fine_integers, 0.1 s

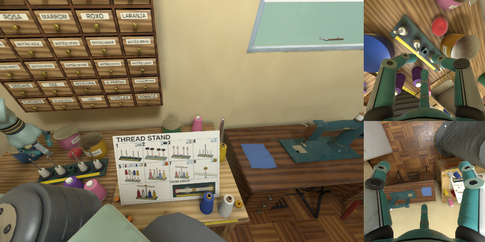R 336 -336 1405, 0 0 -100, 0 100 0, 142, tips 0 -82 147, 71 41 147, -71 41 147. L 102 753 1034, 14 11 -98, 84 51 18, 37, tips 0 26 146, 23 -13 146, -23 -13 147. Base. Camera 92 50 1535, 63 43 -65, 57 -82 0
33580,-33645,140517,-2,-31384,24,14210,0,-8185,14667,7072,4082,14673,-7073,4082,14673,10233,75310,103409,15026,26712,2606,3702,0,2638,14614,2283,-1323,14627,-2340,-1299,14658,0,0,0

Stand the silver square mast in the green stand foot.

33607,-33663,140516,-5,-31381,15,14210,0,-8180,14669,7068,4079,14675,-7068,4079,14675,14276,71431,107142,14780,26843,2414,3712,0,2649,14613,2292,-1337,14622,-2348,-1313,14654,2,-4,-4
